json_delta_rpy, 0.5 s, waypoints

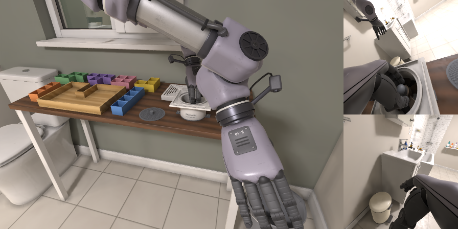R 605 -68 133, 41 15 -90, 35 -94 0, 96, tips 15 -12 123, 26 105 124, 5 106 125, -16 106 122, -40 102 103. L 300 328 66, 0 2 -100, -60 80 1, 32, tips 15 -24 125, 23 -70 125, 5 -70 125, -11 -40 66, -27 -37 59. Base. Camera 553 -344 427, -40 76 -51, 90 44 -3

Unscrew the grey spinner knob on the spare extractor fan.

{"right": {"position": {"x": 0.2, "y": -0.5, "z": 0.2}, "thumb": {"thumb_x": 0.0, "thumb_y": 0.1, "thumb_z": 0.0}}, "left": {"position": {"x": -0.2, "y": 1.9, "z": 1.5}, "rotation": {"roll": -0.9, "pitch": 0.5, "yaw": -66.7}, "thumb": {"thumb_x": 0.0, "thumb_y": -0.1, "thumb_z": 0.0}, "index": {"index_x": 0.5, "index_y": 0.1, "index_z": 0.0}, "middle": {"middle_x": 0.0, "middle_y": 0.1, "middle_z": 0.0}, "ring": {"ring_x": -0.2, "ring_y": -0.4, "ring_z": -0.3}, "little": {"little_x": -0.3, "little_y": 0.1, "little_z": 0.1}}, "base": {"forward": -0.1, "left": 0.1, "turn_left": 0.0}}
